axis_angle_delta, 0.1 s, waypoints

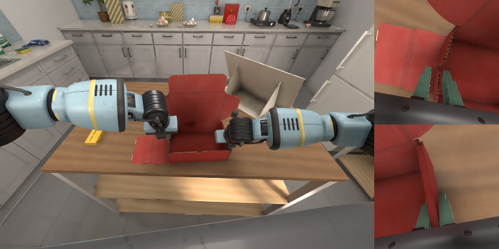R 514 -216 28, 49 -3 -87, -6 -100 -1, 9. L 513 39 93, 28 -3 -96, -5 -100 2, 20. Base. Head -7 46. Camera 148 -9 533, 69 -8 -72, -11 -99 0

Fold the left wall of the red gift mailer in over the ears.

right position: 0.1 0.0 -0.5; rotation: -0.44 -0.90 -0.01 1.1; gripper: 0.1
left position: 0.7 8.9 1.1; rotation: -0.64 0.77 0.02 13.4; gripper: 0.7
base: 0.0 0.1 0.0
head: -0.4 -0.3
